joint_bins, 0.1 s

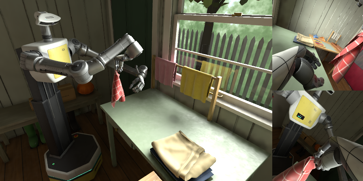R joints 81 28 -43 71 130 -110 -74, 583 -6 1188, -22 13 -97, -83 49 26, 0, tips 20 55 131, 29 59 137, 5 41 130, -11 46 128. L joints 45 39 -46 53 -48 73 154, 641 133 985, -59 -65 -47, -74 67 0, 35, tips 14 -25 134, 25 -76 135, 6 -76 135, -11 -76 131. Torso joints 798. Base. Camera 977 -1031 1598, -22 86 -46, 97 24 -2

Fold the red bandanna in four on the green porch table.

128 128 128 128 128 128 128 0 128 128 128 128 128 128 128 128 128 128 128 128 129 126 127 127 128 127 128 87 128 128 128 128 128 128 128 128 128 128 128 128 128 128 128 128
